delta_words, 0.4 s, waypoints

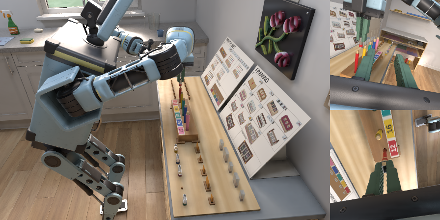R 63 517 1050, -1 100 0, -100 -1 -7, 8. L -63 493 1183, 33 -4 -94, -94 -1 -33, 36. Base. Camera 1559, -1 55 83, 100 2 0

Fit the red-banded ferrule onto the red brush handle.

R right 1 away 12 tipaway 0 close 8 L right 0
